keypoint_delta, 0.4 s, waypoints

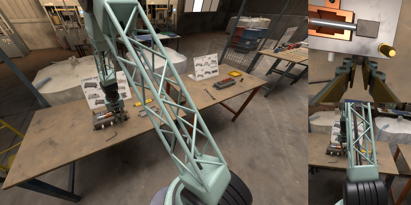R -279 716 579, 0 100 0, 90 -1 44, 14. Base. Camera 775, 0 67 75, 100 0 0

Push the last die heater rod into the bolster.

R501500501485499492511500504 B500500500
